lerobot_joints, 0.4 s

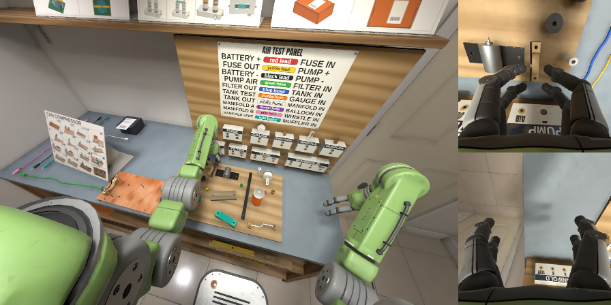R joints 25 -18 70 73 105 164 -15, 447 -369 149, 11 -5 -99, -8 99 -6, 126, tips 18 -74 147, 18 74 147, -18 74 147, -18 -74 147. L joints 4 19 49 34 46 -128 -45, 613 231 79, 0 0 -100, -5 100 0, 27, tips 18 22 147, 18 -21 146, -18 -22 146, -18 21 147. Torso joints 762. Base. Camera 111 18 747, 65 15 -74, 23 -97 0
{"right_j1.pos": 25.1, "right_j2.pos": -18.4, "right_j3.pos": 70.5, "right_j4.pos": 73.0, "right_j5.pos": 105.2, "right_j6.pos": 164.3, "right_j7.pos": -14.5, "right_grip.pos": 100, "right_thumb_x.pos": 18.4, "right_thumb_y.pos": -73.9, "right_thumb_z.pos": 146.7, "right_index_x.pos": 18.4, "right_index_y.pos": 73.7, "right_index_z.pos": 146.7, "right_middle_x.pos": -18.4, "right_middle_y.pos": 73.7, "right_middle_z.pos": 146.7, "right_ring_x.pos": -18.4, "right_ring_y.pos": -73.7, "right_ring_z.pos": 146.7, "left_j1.pos": 3.6, "left_j2.pos": 19.2, "left_j3.pos": 49.4, "left_j4.pos": 33.6, "left_j5.pos": 45.7, "left_j6.pos": -127.8, "left_j7.pos": -45.2, "left_grip.pos": 22, "left_thumb_x.pos": 18.4, "left_thumb_y.pos": 21.9, "left_thumb_z.pos": 146.6, "left_index_x.pos": 18.4, "left_index_y.pos": -21.4, "left_index_z.pos": 146.5, "left_middle_x.pos": -18.4, "left_middle_y.pos": -21.6, "left_middle_z.pos": 146.2, "left_ring_x.pos": -18.4, "left_ring_y.pos": 21.2, "left_ring_z.pos": 146.7, "t1.pos": 762.0, "forward.pos": 0.0, "left.pos": 0.0, "turn_left.pos": 0.0}

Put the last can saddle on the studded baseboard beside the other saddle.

{"right_j1.pos": 25.1, "right_j2.pos": -18.4, "right_j3.pos": 70.5, "right_j4.pos": 73.1, "right_j5.pos": 105.2, "right_j6.pos": 164.3, "right_j7.pos": -14.6, "right_grip.pos": 100, "right_thumb_x.pos": 18.4, "right_thumb_y.pos": -73.8, "right_thumb_z.pos": 146.7, "right_index_x.pos": 18.4, "right_index_y.pos": 73.6, "right_index_z.pos": 146.7, "right_middle_x.pos": -18.4, "right_middle_y.pos": 73.6, "right_middle_z.pos": 146.7, "right_ring_x.pos": -18.4, "right_ring_y.pos": -73.6, "right_ring_z.pos": 146.7, "left_j1.pos": 3.6, "left_j2.pos": 15.0, "left_j3.pos": 49.6, "left_j4.pos": 36.4, "left_j5.pos": 44.4, "left_j6.pos": -125.7, "left_j7.pos": -46.9, "left_grip.pos": 22, "left_thumb_x.pos": 18.4, "left_thumb_y.pos": 22.1, "left_thumb_z.pos": 146.7, "left_index_x.pos": 18.4, "left_index_y.pos": -21.1, "left_index_z.pos": 146.2, "left_middle_x.pos": -18.4, "left_middle_y.pos": -21.9, "left_middle_z.pos": 146.3, "left_ring_x.pos": -18.4, "left_ring_y.pos": 21.7, "left_ring_z.pos": 146.4, "t1.pos": 762.0, "forward.pos": -0.1, "left.pos": 0.1, "turn_left.pos": 0.0}
